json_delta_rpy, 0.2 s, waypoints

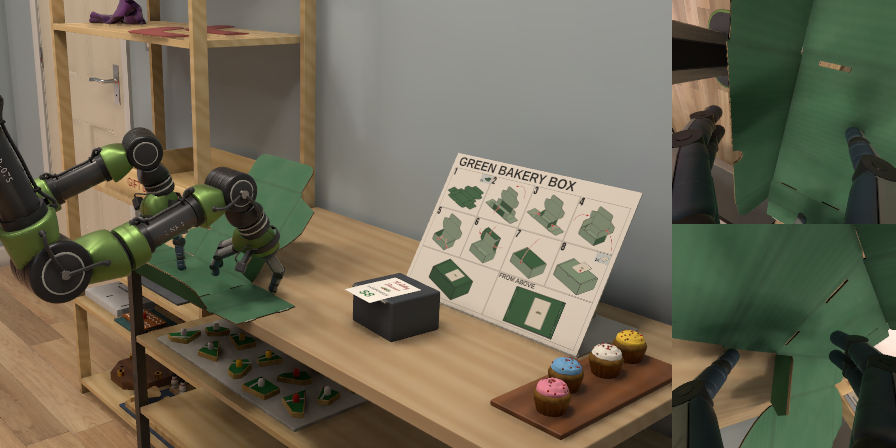R 626 -143 36, 15 56 -82, -68 66 33, 100, tips 0 -59 146, 12 58 147, -12 58 147. L 518 40 40, -30 -12 -95, 94 11 -32, 126, tips 0 78 144, 12 -74 146, -12 -74 146. Base. Camera -259 -1477 614, 62 74 -28, 77 -64 1

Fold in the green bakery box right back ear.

{"right": {"position": {"x": -5.1, "y": -21.8, "z": 20.0}, "rotation": {"roll": 0.6, "pitch": 0.8, "yaw": 0.4}, "thumb": {"thumb_x": 0.0, "thumb_y": 0.5, "thumb_z": 0.3}, "index": {"index_x": 0.0, "index_y": -0.2, "index_z": -0.3}, "middle": {"middle_x": 0.0, "middle_y": 0.2, "middle_z": -0.3}}, "left": {"position": {"x": -11.3, "y": -1.0, "z": -14.0}, "rotation": {"roll": 0.0, "pitch": 0.7, "yaw": 0.4}, "thumb": {"thumb_x": 0.0, "thumb_y": 3.5, "thumb_z": -1.0}, "index": {"index_x": 0.0, "index_y": -0.1, "index_z": 0.7}, "middle": {"middle_x": 0.0, "middle_y": 0.0, "middle_z": 0.6}}, "base": {"forward": 0.2, "left": -0.7, "turn_left": 0.0}}
